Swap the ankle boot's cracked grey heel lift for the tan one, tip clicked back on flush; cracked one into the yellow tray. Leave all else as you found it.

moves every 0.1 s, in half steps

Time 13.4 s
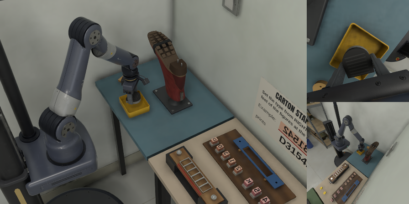C545 R466825577500600500473500404060e433699535

hold
hold
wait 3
R499496497
hold
hold
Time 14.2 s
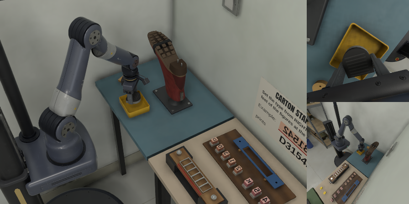C545 R466824577500600500473500404060e433699535

hold
R506510494
R510520490
R508532491
R503538495
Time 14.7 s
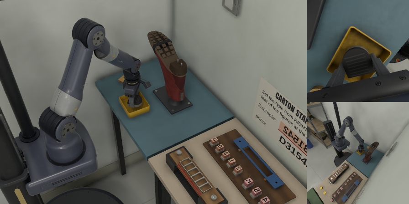C545 R467830575500600500473500404060e436701536

R501538498
R500532500
R498518499
hold
hold
hold
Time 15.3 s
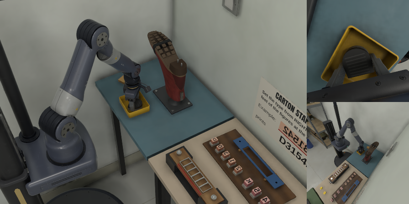C545 R467836576500600500473500404060e438705540

R499500497500500500510
hold
hold
hold
R501494498
R501478498
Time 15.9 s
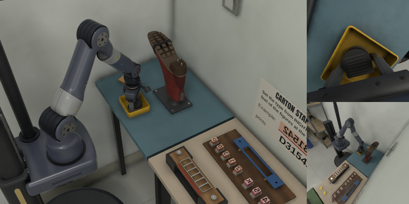C545 R467835576500600500473500404070e438705540

R498460499
R494446510502506501500
R491442527500510500500
R484452557500514500500
R478468584500518500506
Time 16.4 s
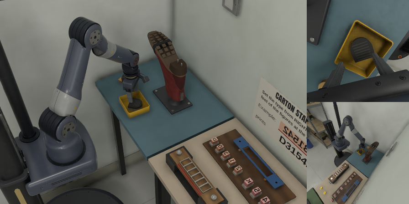C545 R465823582500600500467500406070e432700537

R473484600500522500500
R470496605502522501500
R470506605502520501500
R472514602500520500500
R473524597500520500500
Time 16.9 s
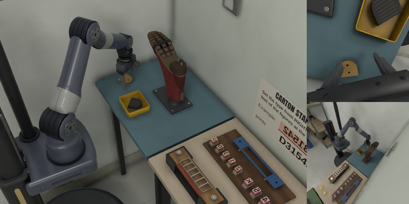C545 R457822611500600499449499414076e429710552

R477532586503518499500
R484532557503514499500
R489528531502508501500
R496516511502504501500
hold
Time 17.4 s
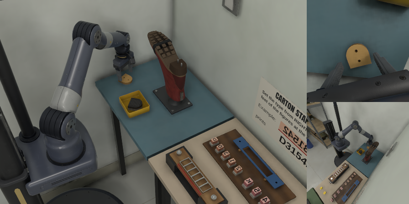C545 R453830625500600499439499421076e428720562

hold
R498510496
R498524495500502500500
R498530495
R499526497
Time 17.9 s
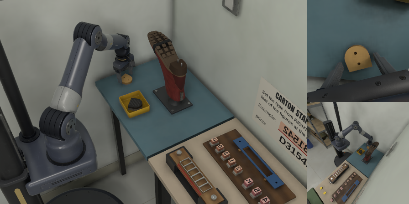C545 R453835625500600500439500421076e429722563

R499516497
hold
hold
R498498499500500500460
R498498499500500500460
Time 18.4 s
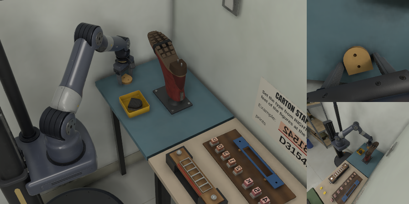C545 R453837625500600500439500421071e429724564

R499498497500500500460
R499498497500500500460
R499498497501500498490
R499498497501500498490
R499494497502500501490
